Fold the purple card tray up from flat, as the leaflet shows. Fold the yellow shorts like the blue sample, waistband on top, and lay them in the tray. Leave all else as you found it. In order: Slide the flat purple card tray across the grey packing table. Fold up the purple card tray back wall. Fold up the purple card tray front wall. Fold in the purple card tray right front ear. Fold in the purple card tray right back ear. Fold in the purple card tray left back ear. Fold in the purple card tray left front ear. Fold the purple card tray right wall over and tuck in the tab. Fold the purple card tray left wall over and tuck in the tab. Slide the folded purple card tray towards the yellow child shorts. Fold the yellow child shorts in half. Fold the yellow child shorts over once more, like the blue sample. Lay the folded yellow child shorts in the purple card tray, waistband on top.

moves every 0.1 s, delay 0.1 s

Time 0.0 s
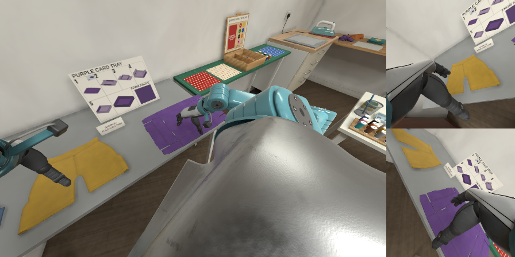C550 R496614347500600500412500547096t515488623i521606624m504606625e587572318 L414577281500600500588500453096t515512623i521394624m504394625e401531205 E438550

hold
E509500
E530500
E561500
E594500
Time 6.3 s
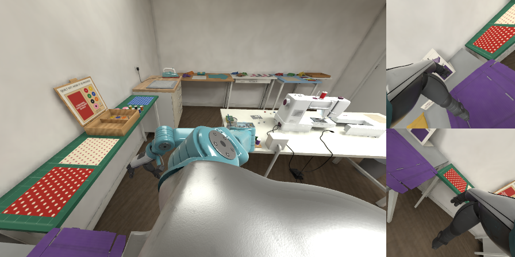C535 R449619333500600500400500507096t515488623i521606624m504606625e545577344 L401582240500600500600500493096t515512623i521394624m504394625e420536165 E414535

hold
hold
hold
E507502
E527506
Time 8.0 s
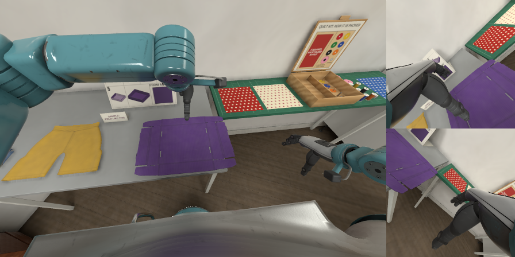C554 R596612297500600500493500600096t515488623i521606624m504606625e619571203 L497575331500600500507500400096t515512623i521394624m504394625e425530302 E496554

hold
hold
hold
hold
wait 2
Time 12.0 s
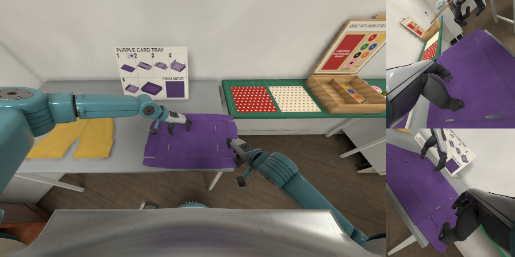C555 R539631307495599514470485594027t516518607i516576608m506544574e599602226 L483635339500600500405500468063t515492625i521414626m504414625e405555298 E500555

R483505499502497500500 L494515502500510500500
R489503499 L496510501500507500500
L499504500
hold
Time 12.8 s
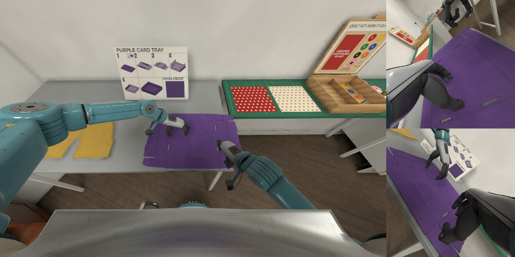C555 R531633306495599516466483593027t516518607i516576608m506544574e594605226 L480642340500600500401500483063t515492625i521414626m504414625e407563296 E500555

R491507494505499502500 L500503500
R489508493506499502500 L500503500
R487510493506499502500 L500503500
R486511492506499503500 L500504500
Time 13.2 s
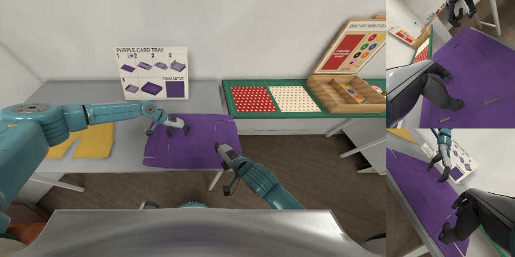C555 R528636305492597522466476591027t516518607i516576608m506544574e592605221 L480643340500600500401500483063t515492625i521414626m504414625e408563296 E500555

R485512492507499503500 L500504500
R485512492507499503500 L500504500
R486512491507499502500 L500504500
R487512492507499502500 L500504500e502499501
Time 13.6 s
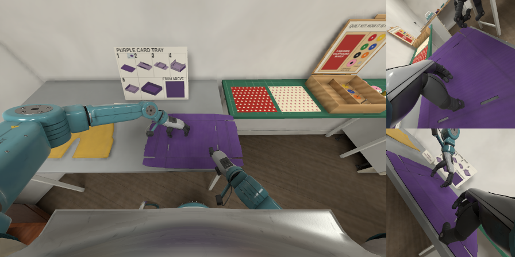C555 R521641301487594532466465587027t516518607i516576608m506544574e586605211 L480645340500600500401500483063t515492625i521414626m504414625e409565296 E500555

R490514495505499502500 L500504500
R496517498 L500504501
R499518500 L500505500
R500517501 L500504500
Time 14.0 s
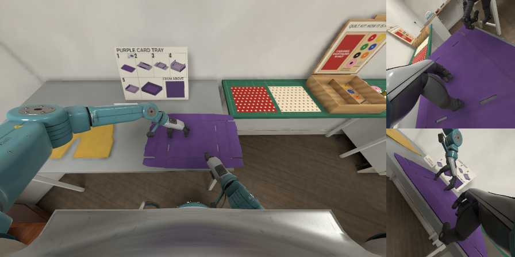C555 R517646300485591538466460585027t516518607i516576608m506544574e582605207 L480646340500600500401500483063t515492625i521414626m504414625e409565296 E500555

R500514501
R500510500 L500502499
R500505500
R500502500 Lm500499500
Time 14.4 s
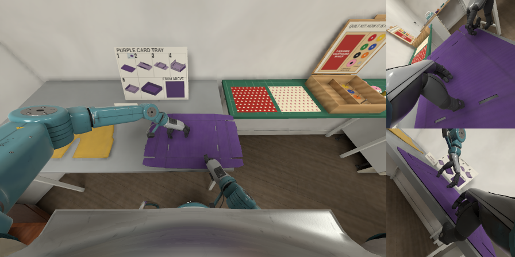C555 R517652300485591538466460585027t516518607i516576608m506544574e580606207 L480647340500600500401500483063t515492625i521414626m504415625e409565296 E500555

hold
hold
L499503498t500500499
L499502496
L500502493i500500499
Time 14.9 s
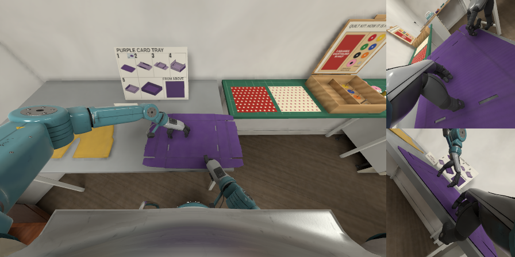C555 R517653300485591537466460585027t516518607i516576608m506544574e580606207 L480647340500600500401500483063t515492624i521414626m504414625e409565296 E500555

L500502492
L499502491t500500501m500499501
L499502491
L499502491i500500501
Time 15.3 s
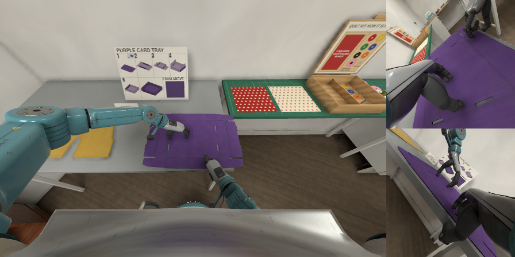C555 R517653300485591537466460585027t516518607i516576608m506544574e580606207 L480647337501600500402501483063t515492624i521414625m504414625e408565296 E500555

L500502491
L500503492
L500503494m501501500
L499503496t501498500i500501500
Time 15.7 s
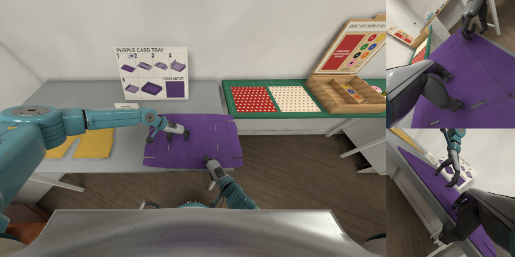C555 R517653300485591537466460585027t516518607i516576608m506544574e580606207 L480647334501600500401501483064t514492625i521414626m504413626e406564295 E500555

Lt501494500i500504500m501502500
Lt502492500i500505500m500503500
hold
Lt501496500i500501500
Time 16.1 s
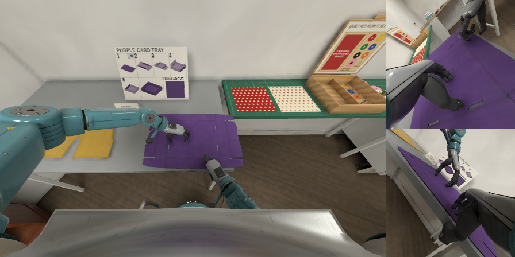C555 R517653300485591537466460585027t516518607i516576608m506544574e580606207 L480647334500600500401500483060t514490625i521417626m504413625e406564295 E500555

R500498501499502500500 Lt501499500i500499500m500501500
R501497501497503499500 Lt501501500i500498500
R501495501495505498500
R501493501493506498500e495503505 Lt501502500
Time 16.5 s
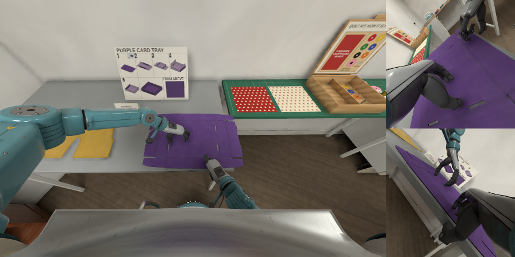C555 R518652300487593535468462587027t516518607i516576608m506544574e578606207 L480647334500600500401500483057t514488625i521418626m504415625e406564295 E500555

R501492501492507497500e493504506 Li500498500
R501492501492507497500 Lt501502500m500499500
R501495504492507498500
R501498507491507498500 Lt501502500i500498500
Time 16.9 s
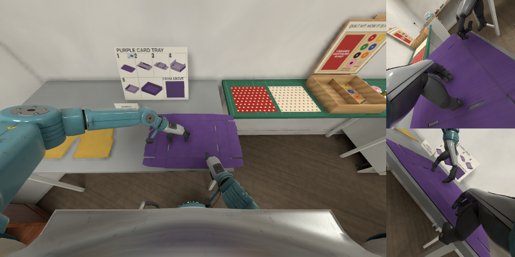C555 R518649300493596526476473593027t516518607i516576608m506544574e574608210 L480647334500600500401500483058t514489624i521417626m504415625e406564295 E500555

R501500508491506498500e491507518
R501501508491506498500e498506522
R501502506493505498500e500505520
R501501504495503499500e500503515
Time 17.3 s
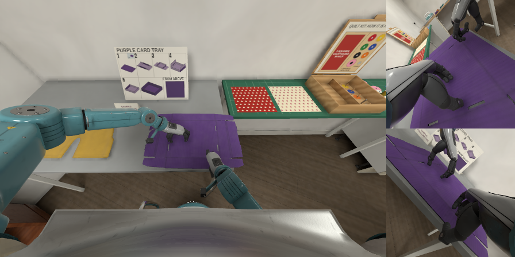C555 R519649302497599515484485597027t516518607i516576608m506544574e572610216 L480647334500600500401500483059t515489624i521416626m504415625e406564295 E500555

R501501502e501502508 Lt500502500
R500501502e500501503
R500502501e500500501
R500502500
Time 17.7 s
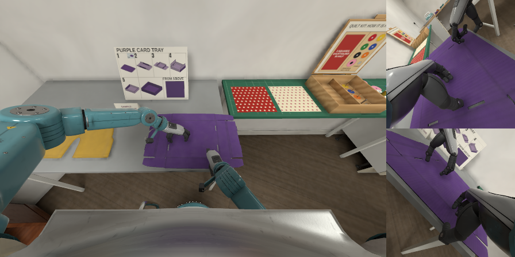C555 R519650303498599510486490598027t516518607i516576608m506544574e572611220 L480647334500600500401500483059t515489624i521416626m504415625e406564295 E500555

R500503500
R500504500
hold
R500502500
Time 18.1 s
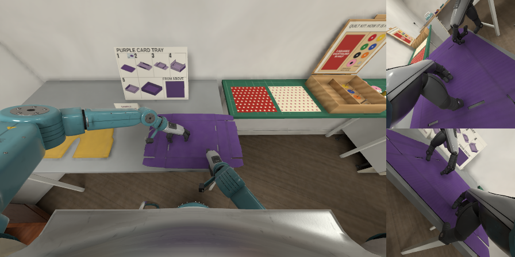C555 R519651303498599511486489598027t516518607i516576608m506544574e572611220 L480647334500600500401500483059t515490624i521416626m504415625e406564295 E500555

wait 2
R500501501
hold
R500502502
hold
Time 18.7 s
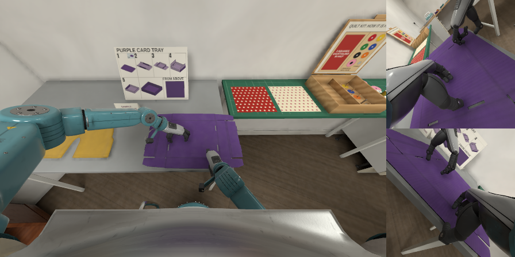C555 R519651304498599510486489598027t516518607i516576608m506544574e572611220 L480647334500600500401500483059t515490624i521416626m504415625e406564295 E500555

R500502503
hold
R500502503
R500502504
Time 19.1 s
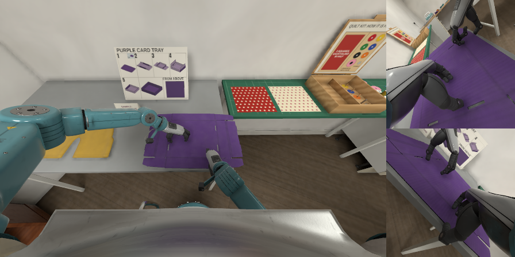C555 R519651304498599510486490598027t516517607i516576608m506544574e572611221 L480647334500600500401500483060t514490624i521415626m504415625e406564295 E500555

R501502504t500501499
R501502504
hold
hold
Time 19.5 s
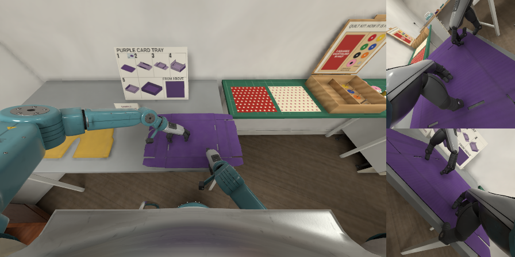C555 R519651305498599510486490598027t516518606i516576608m506544574e572612221 L480647334500600500401500483061t514491624i521415626m504414625e406564295 E500555

Rt500501500
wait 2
L499504499
L499505500
R500500502
R500499502
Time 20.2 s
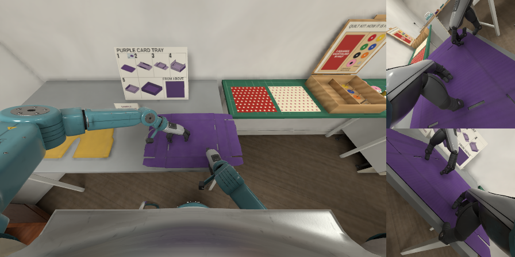C555 R519651305498599510486490598027t516518606i516576608m506544574e572612221 L480647334500600500401500483061t515491624i521415626m504415625e406564295 E500555

R500498503
R500497502
R500497502
R500497502
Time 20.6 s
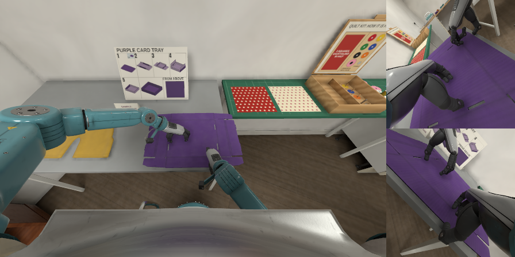C555 R519651305498599510486489598027t517518607i516576608m506544574e572612221 L480647334500600500401500483061t515491624i521415626m504415625e406564295 E500555

R500496502t499501499
R500497501
R500497501t500499500
R500496501
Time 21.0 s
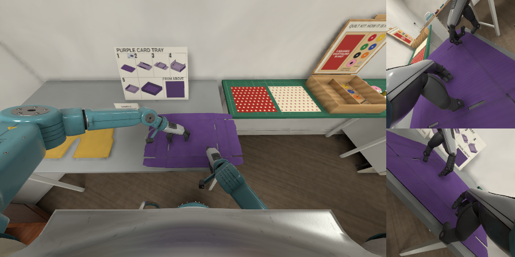C555 R519649306498599511486489598026t516519606i516576608m506544574e572612222 L480647334500600500401500483061t515491624i521415626m504415625e406564295 E500555

R500496502
R500496502
R500496502
R499497502
